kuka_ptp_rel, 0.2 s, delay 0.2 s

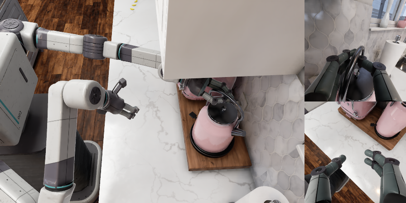R joints 72 41 -40 128 77 -99 120, 524 -109 307, 39 39 -84, 70 -72 -1, 44, tips 0 -31 145, 12 30 147, -12 30 147. L joints 83 -2 -55 33 -104 14 -113, 881 -112 327, 83 -55 -10, -55 -83 0, 0, tips 0 2 143, 12 -2 146, -12 1 144. Torso joints 289. Camera 592 -557 969, 3 57 -82, 100 -5 0

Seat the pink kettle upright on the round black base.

R: PTP_REL {A1 0.01, A2 -0.04, A3 -0.04, A4 -0.09, A5 -0.02, A6 0.02, A7 -0.06}
R: GRIP(44.2)
L: PTP_REL {A1 -0.09, A2 0.20, A3 -0.01, A4 0.24, A5 -0.10, A6 0.05, A7 0.14}
L: SET_thumb({thumb_x 0.0, thumb_y 0.5, thumb_z 1.0})
L: SET_index({index_x 0.0, index_y -1.3, index_z 1.7})
